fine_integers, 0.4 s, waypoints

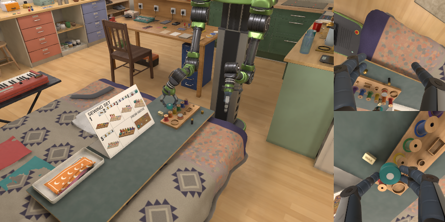R 621 -140 102, -2 2 -100, -61 79 3, 41, tips 0 -29 145, 12 29 147, -12 29 147. L 517 230 177, 1 0 -100, 94 34 1, 100, tips 0 59 146, 12 -58 146, -12 -58 146. Base. Camera 1828 671 1042, -68 -47 -56, -56 83 -1
62131,-13954,10248,10112,-29659,-422,4088,0,-2884,14518,1151,2942,14659,-1151,2885,14652,51734,23048,17721,18012,25636,56,9977,0,5884,14573,1152,-5800,14640,-1152,-5806,14638,0,0,0

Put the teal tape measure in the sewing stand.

67012,-7615,9483,10130,-29678,-434,2531,0,-2434,14422,1151,2487,14559,-1152,2497,14550,51724,23048,17726,18012,25636,52,9989,0,5911,14568,1151,-5827,14709,-1152,-5831,14707,-1,-3,-1
